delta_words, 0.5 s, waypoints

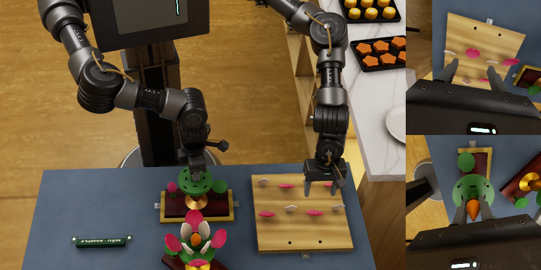R -46 1219 838, 0 100 0, 22 0 -98, 26. L 322 1237 780, 0 99 -12, -100 0 -2, 67. Base. Camera 1382, -1 78 63, 100 2 0

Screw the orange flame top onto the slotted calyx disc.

R down 2 away 1 cw 65 close 6 L right 0 B500500500
